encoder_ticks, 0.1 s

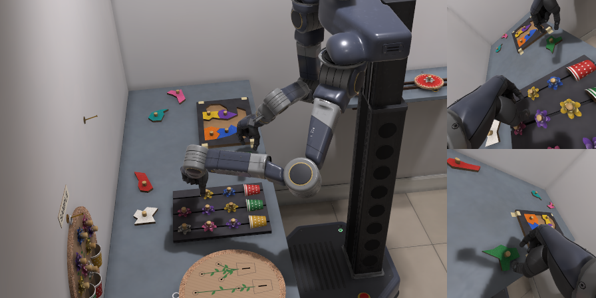R joints 67 1 -123 108 -38 -111 89, 317 -65 847, 0 0 -100, 70 -71 0, 23, tips 15 20 125, 15 73 126, 7 43 74, -10 40 66, -21 39 60. L joints 50 54 -81 74 87 -71 -68, 493 168 859, 0 0 -100, -12 99 0, 13, tips 15 -27 124, 15 -67 125, 6 -44 74, -10 -40 66, -21 -39 60. Torso joints 624. Base. Camera 457 1503 1992, -3 -80 -59, -99 8 -6
2808,2057,648,3277,1613,787,3056,23,15,20,125,15,73,126,7,43,74,-10,40,66,-21,39,60,2617,2668,1124,2889,3043,1237,1279,13,15,-27,124,15,-67,125,6,-44,74,-10,-40,66,-21,-39,60,624,0,0,2048

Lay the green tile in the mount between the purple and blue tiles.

2808,2056,650,3269,1614,794,3058,20,15,23,125,15,70,126,7,43,74,-10,40,65,-21,39,60,2617,2668,1124,2889,3043,1237,1279,12,15,-28,124,15,-67,126,6,-44,74,-10,-40,66,-21,-39,60,624,0,0,2048
